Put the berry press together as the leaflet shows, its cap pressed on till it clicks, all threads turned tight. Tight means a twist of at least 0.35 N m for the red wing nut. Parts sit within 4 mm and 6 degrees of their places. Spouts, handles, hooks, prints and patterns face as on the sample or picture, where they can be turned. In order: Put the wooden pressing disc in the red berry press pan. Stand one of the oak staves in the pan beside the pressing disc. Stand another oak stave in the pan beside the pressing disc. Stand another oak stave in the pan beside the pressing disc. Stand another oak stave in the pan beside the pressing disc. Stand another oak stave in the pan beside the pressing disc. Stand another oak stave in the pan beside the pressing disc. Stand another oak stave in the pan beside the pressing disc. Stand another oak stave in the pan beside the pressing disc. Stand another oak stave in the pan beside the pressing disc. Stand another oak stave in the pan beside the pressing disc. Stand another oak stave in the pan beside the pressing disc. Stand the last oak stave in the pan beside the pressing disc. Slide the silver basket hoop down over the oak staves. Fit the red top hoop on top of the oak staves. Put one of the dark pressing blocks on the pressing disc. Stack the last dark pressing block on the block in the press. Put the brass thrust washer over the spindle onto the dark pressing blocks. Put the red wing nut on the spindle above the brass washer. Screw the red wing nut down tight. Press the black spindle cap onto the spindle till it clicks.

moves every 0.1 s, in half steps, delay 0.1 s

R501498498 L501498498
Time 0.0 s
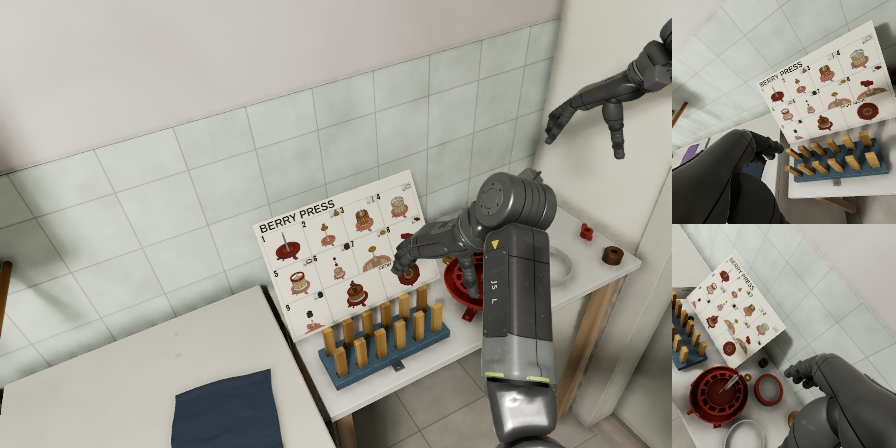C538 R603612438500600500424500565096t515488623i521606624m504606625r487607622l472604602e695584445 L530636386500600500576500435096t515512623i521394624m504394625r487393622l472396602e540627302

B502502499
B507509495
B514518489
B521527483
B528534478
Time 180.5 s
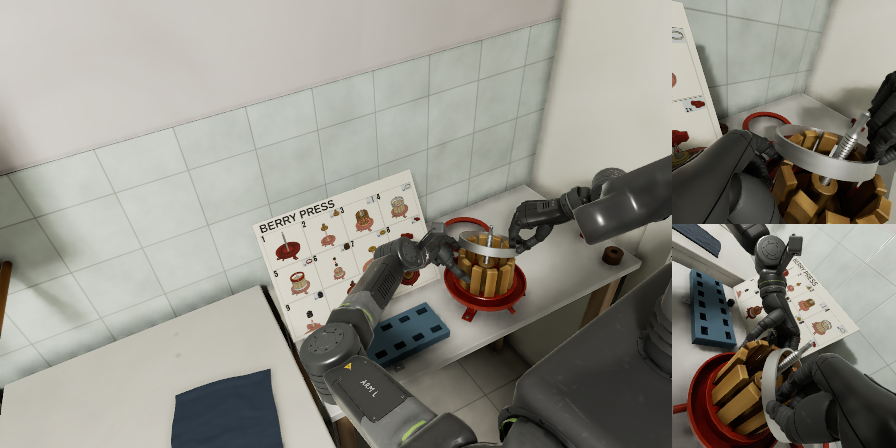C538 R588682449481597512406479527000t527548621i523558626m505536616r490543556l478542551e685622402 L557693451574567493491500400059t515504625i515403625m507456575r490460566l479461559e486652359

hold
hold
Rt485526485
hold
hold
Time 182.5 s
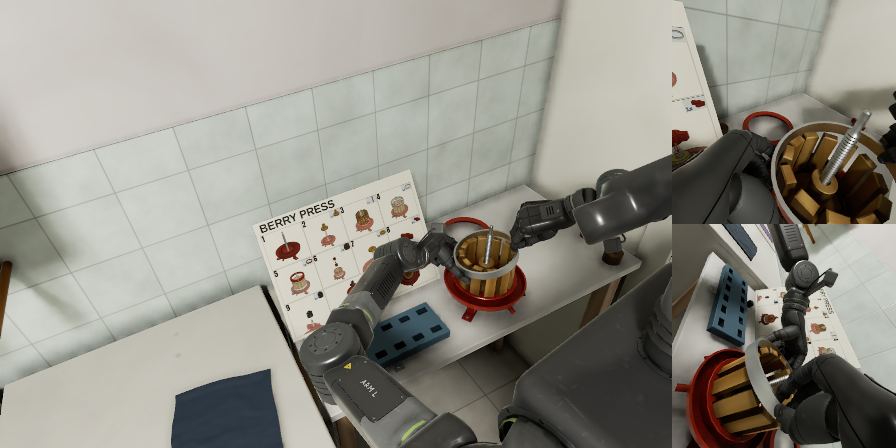C538 R587677445484591538401483499000t516550621i523560627m505536616r490543556l478542551e688619399 L557693451574567493491500400060t513505624i516403625m507456575r490460566l479461559e486652359

R496496482515486495500 Lt503498500i499500500
R496496483512490496500
R496498488508492496500 Lt504496501
R495500490503494497500t494522487i494472487 Lt505495501
R496500492501496498500
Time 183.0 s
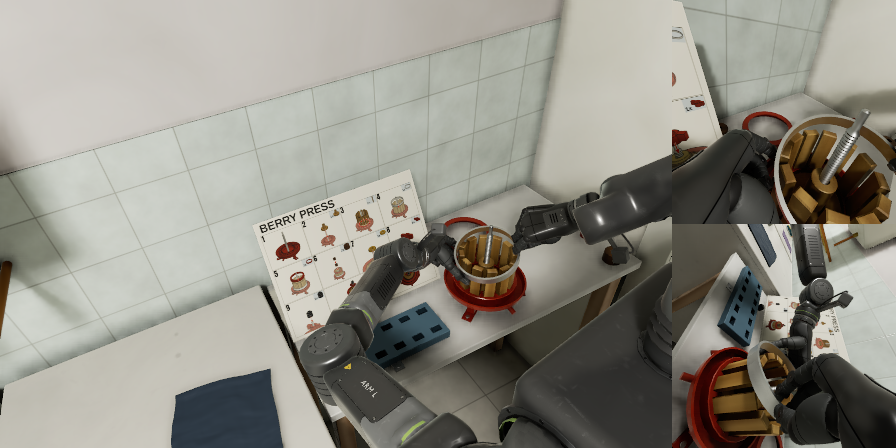C538 R587676443483587547401487489000t516549621i524560627m505536616r490543556l478542551e688619398 L557693451574567493491500400062t513507623i515403625m507456575r490460566l479461559e486652359

Ri493471486 Lt505494502
Lt505495502
Lt505495502
Rt494522487i494474488 Lt506494501
Lt506494501
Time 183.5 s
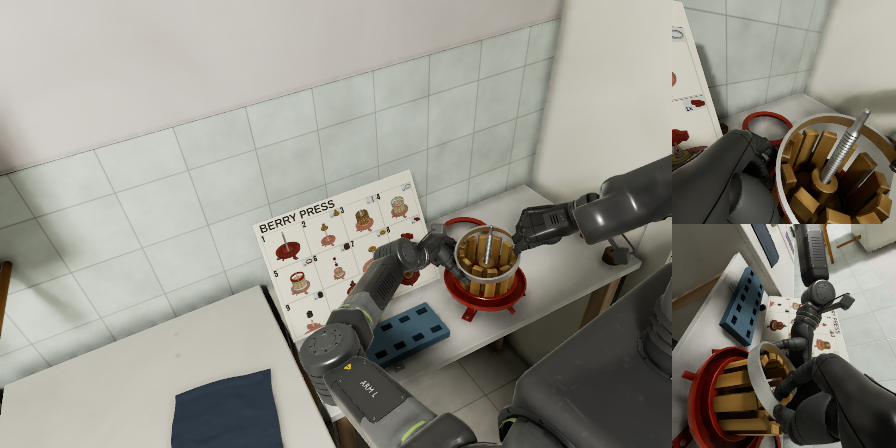C538 R587676443483586548401487488000t517548622i525560627m505536616r490543556l478542551e688619397 L557693451574567493491500400061t514505624i515403625m507456575r490460566l479461559e486653359

Ri493471486
Rt496522488i495469485 Lt506496501
hold
hold
hold
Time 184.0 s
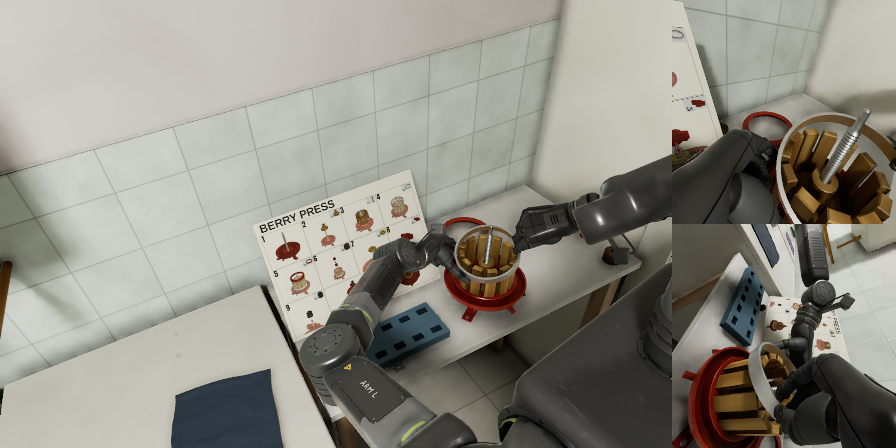C538 R587676443483586547401487488000t516548622i524560627m505536616r490543556l478542551e688619397 L556693451574567493491500400059t515503624i515403625m507456575r490460566l479461559e486653359

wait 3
Lt506496501
hold
hold
Lt505496501
Rt496519490i495474488m500502501
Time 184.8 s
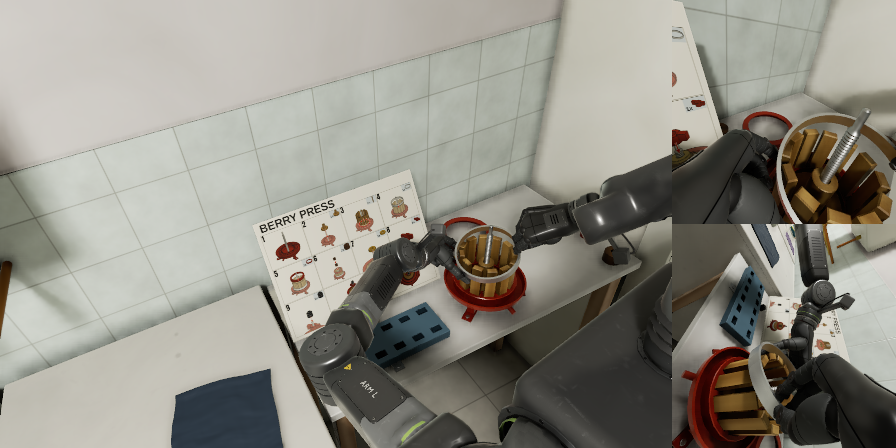C538 R587676443483586547401487488000t516548622i524560627m505536616r490543556l478542551e688619397 L556693451574567493491500400059t515504624i515403625m507456575r490460566l479461559e486653359

R495500496t494514493i496477490m500504503
R496500499t494511495i496479491m501506503
R497498501t494509496i497480492m500506504
R499498504t496507497m500506504 Lt505497501
R498498506i499481493m500506504
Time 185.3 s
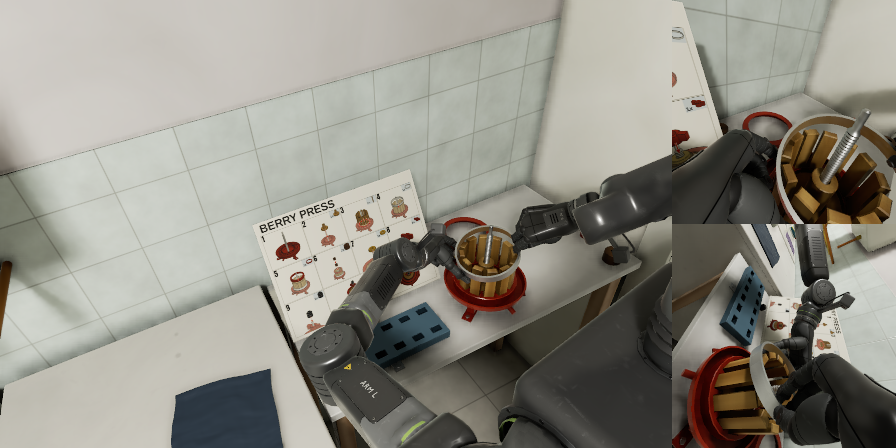C538 R587676444483587547402488488000t516547622i524560627m505538617r490543556l478542551e688619398 L557693451574567493491500400058t516503625i515403625m507456575r490460566l479461559e486653359

R498498506t495507497i497482493
R499498504i496484494
hold
R498498499t495508496m501504502 Lt502498500
Rt495507497i497482493 Lt501499500
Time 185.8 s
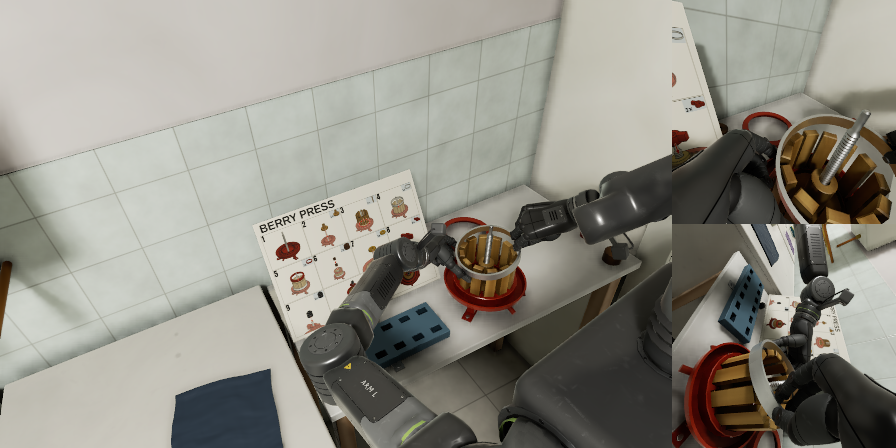C538 R587676445483587547402487488000t517546623i523559627m505541619r490543556l478542551e688619398 L557693451574567493491500400058t517502625i515403625m507456575r490460566l479461559e486652359

Ri497481492
Ri497482492 Lt500499500
Ri497484494
Ri497485494 Lt500499500
R499498497 Lt500499500
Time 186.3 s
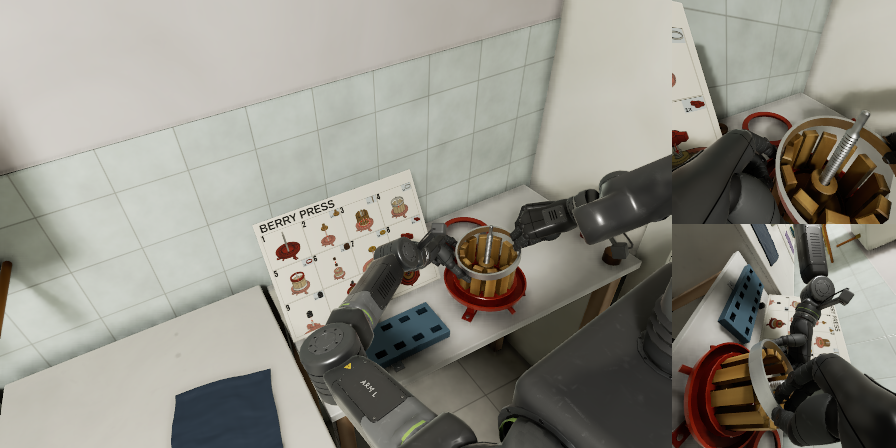C538 R587676445483587547402487488000t517545623i524558627m505541619r490543556l478542551e688619398 L557693451574567493491500400059t516503625i515403625m507456575r490460566l479461559e486652359

R499498502i497483493
R500498504500500500500 Lt500499500
R500496506
R500496506500502500500i495486494
R499498504
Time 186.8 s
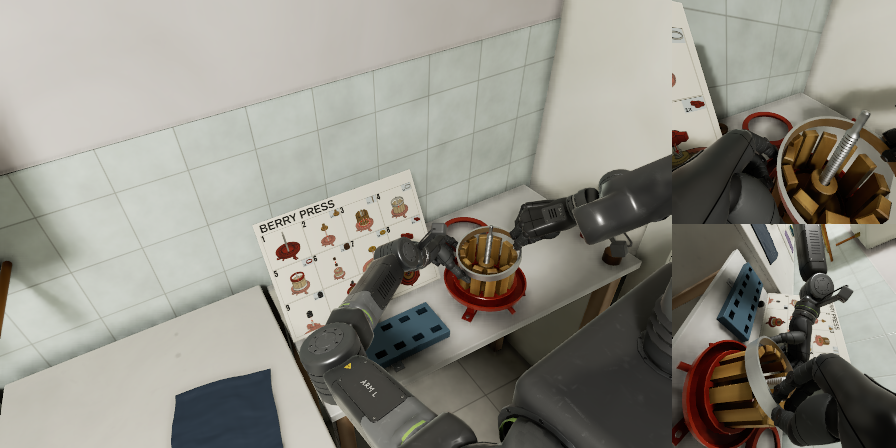C538 R588676447483587547401487489000t517545623i526558626m505541619r490543556l478542551e688619398 L557693451574567493491500400059t515504624i515403625m507456575r490460566l479461559e486652359

R499498502i495484493
hold
Lt500500501
hold
R499498497
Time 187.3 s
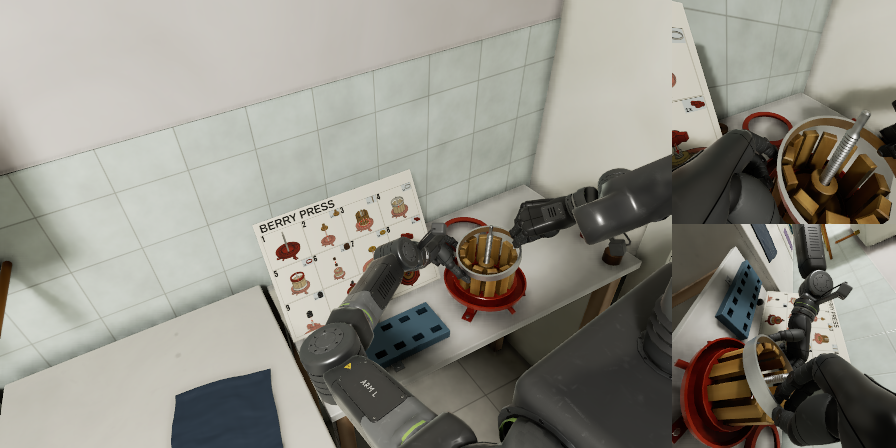C538 R588676448484587547401487489000t517545623i524558626m505541619r490543556l478542551e688619399 L557693451574567493491500400060t515504625i515403625m507456575r490460566l479461559e486652359

hold
hold
R498498499 Lt501498500
R497498503500502500500
R498498506 Lt502498499
R497498507500504500500 Lt502499499
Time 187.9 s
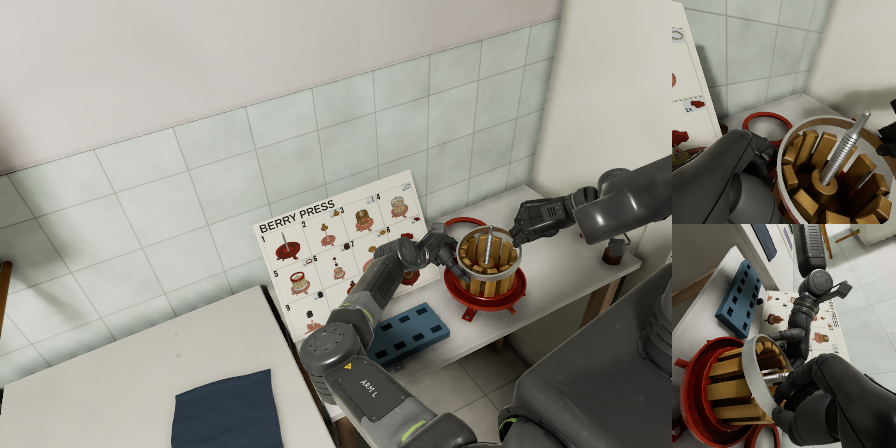C538 R588676449484587547401487490000t517545623i524557626m505541619r490543556l478542551e687620399 L557693451574567493491500400058t515503625i515403625m507456575r490460566l479461559e486652359

R496498509
R496498509500504500500 Lt501501500
R496498509
R496498509500504500500
R495498507t496508497i496483493
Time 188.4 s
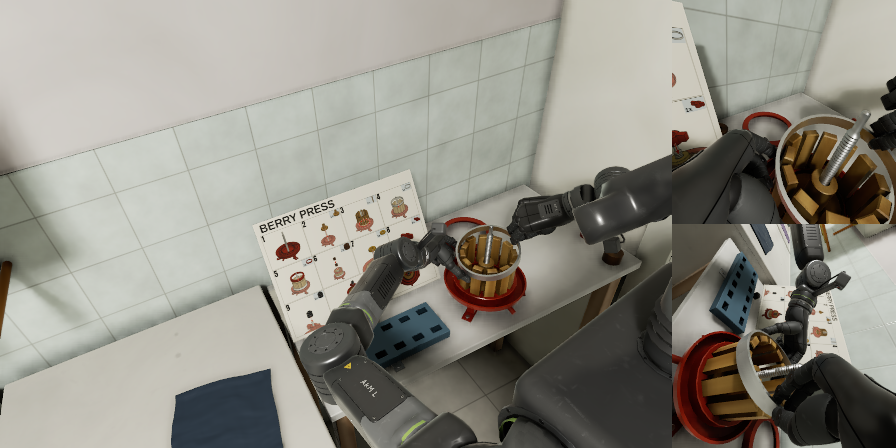C538 R587677452485587547401487493000t517546623i524557626m505541619r490543556l478542551e686621401 L557693451574567493491500400059t515504624i515403625m507456575r490460566l479461559e486652359

R497496503
hold
hold
R499498497
hold
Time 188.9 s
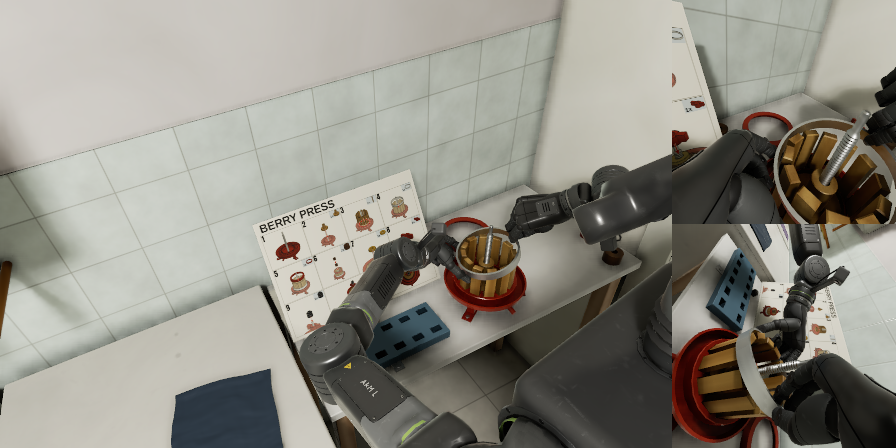C538 R587677453486587547401487494000t517545623i525556626m505541619r490543556l478542551e686621401 L557693451574567493491500400059t515504624i515403625m507456575r490460566l479461559e486652359

hold
R499498497502500501500
R499500497501502503500
R501502496500502504500 Lt500499501
R503506497498500506500
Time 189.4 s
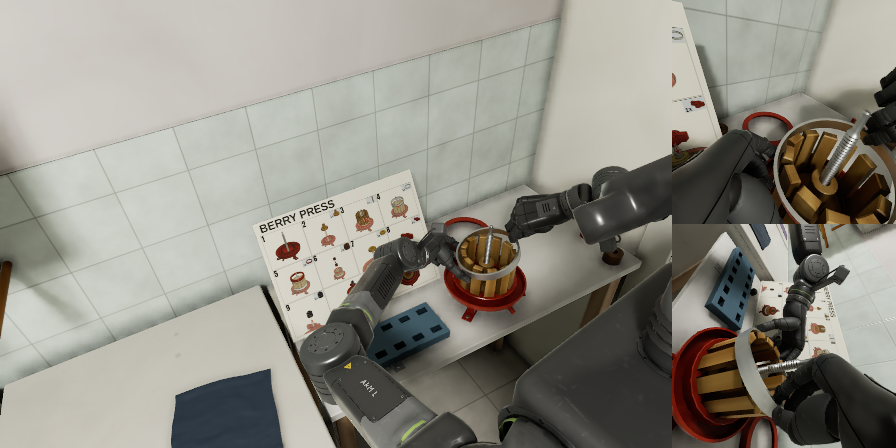C538 R587677453485587548401486495000t517545623i525556626m505541619r490543556l478542551e686621401 L557693451574567493491500400060t515504624i515403625m507456575r490460566l479461559e486652359

R503508497497498507500
R503508497499500508500 Lt501498501
R503508497499500508500
R501506496499500508500 Lt502498500
R501506498497500507500
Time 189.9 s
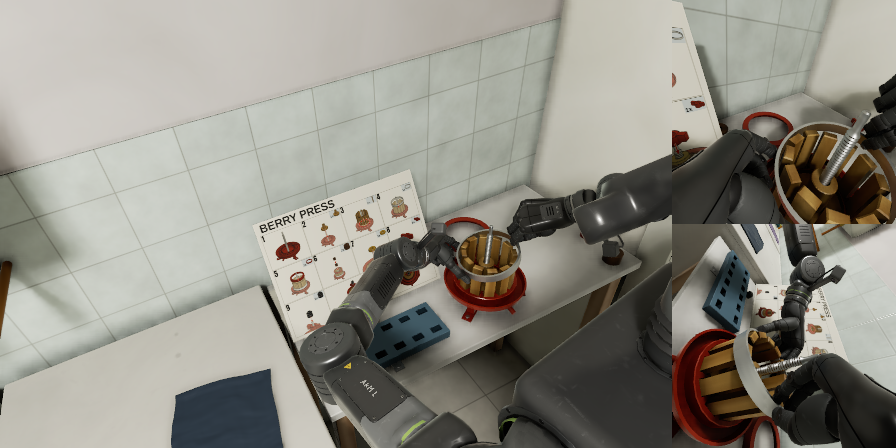C538 R588680453479586546402479495000t517546623i525556626m505541619r490543556l478542551e687620399 L557693451574567493491500400060t514504625i515403625m507456575r490460566l479461559e486652359

R501506498497500507500 Lt503498500
R501504498
R499502497500500504500
hold
Lt503498500
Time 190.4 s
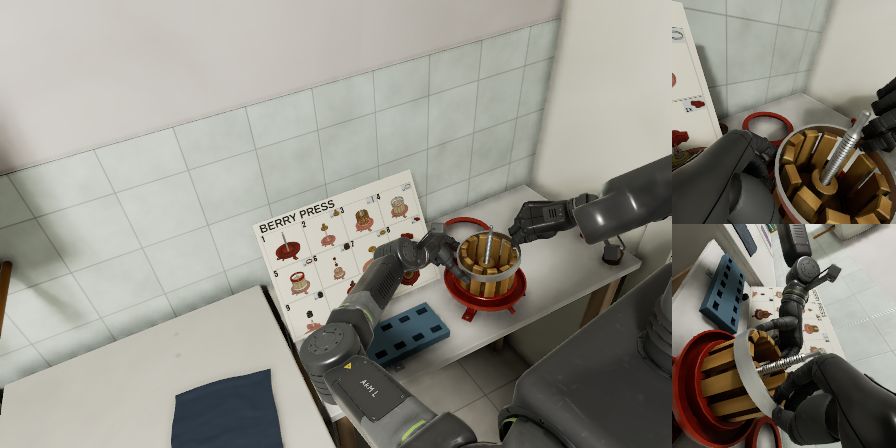C538 R588681453475586545403474495000t517545623i525556626m505541619r490543556l478542551e687620399 L557693451574567493491500400060t514504624i515403625m507456575r490460566l479461559e486652359

hold
Lt504498500
Rt497508497
Rt498504498i498492497m500501501
Rt500500499i500501500m500501500 Lt503497501
Rt500499500
Rt500498501i500502500m500503501
Rt499498500m501504501
Rt499497500i500503500m501506502 Lt504497501
